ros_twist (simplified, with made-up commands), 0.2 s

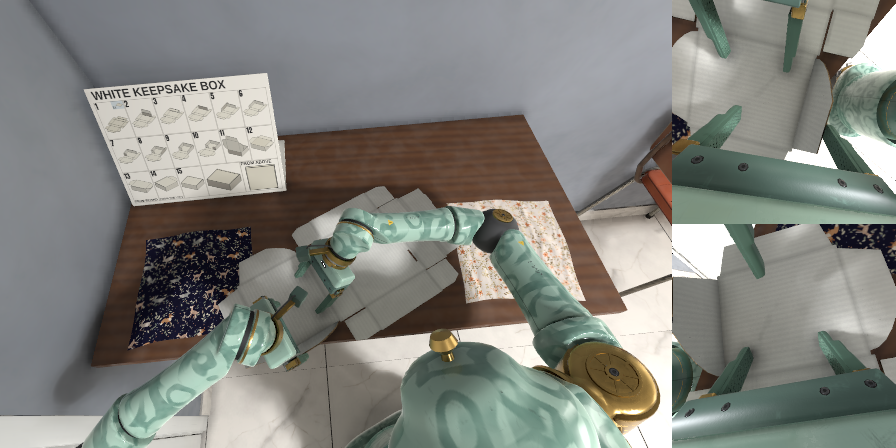R 529 42 18, -5 58 -82, 100 8 0, 89. L 457 122 61, 13 -24 -96, -99 -8 -12, 110. Base. Camera 270 90 764, 45 -21 -87, -46 -89 -2

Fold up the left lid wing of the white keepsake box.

right_twist: {linear: {x: 0.000, y: 0.000, z: 0.000}, angular: {x: 0.00, y: 0.00, z: 0.00}}
right_gripper: {position: 0.089}
left_twist: {linear: {x: 0.038, y: 0.002, z: 0.008}, angular: {x: 0.00, y: 0.00, z: 0.00}}
left_gripper: {position: 0.110}
cmd_vel: {linear: {x: 0.000, y: 0.000}, angular: {z: 0.00}}
